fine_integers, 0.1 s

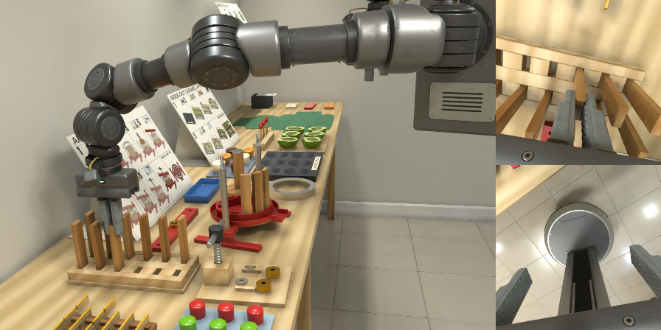R 281 -60 365, 0 0 -100, 0 -100 0, 110. L 622 543 122, 0 0 -100, 95 32 0, 9. Base. Camera -88 1142 511, 51 -81 -29, -85 -53 -5
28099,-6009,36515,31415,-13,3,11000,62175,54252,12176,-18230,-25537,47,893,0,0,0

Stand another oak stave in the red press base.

28121,-6003,36519,31415,-12,3,11000,62237,54289,16371,-18241,-25549,26,0,1,0,0
